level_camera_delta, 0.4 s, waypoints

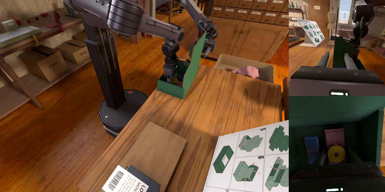R 145 548 634, 15 98 -9, -52 0 -85, 70. L 288 414 719, -52 9 -85, -85 0 52, 50. Base. Camera 1324, -3 72 70, 100 4 0

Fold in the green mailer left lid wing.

R500506500500500500501 L481472459500500500468 B500500500
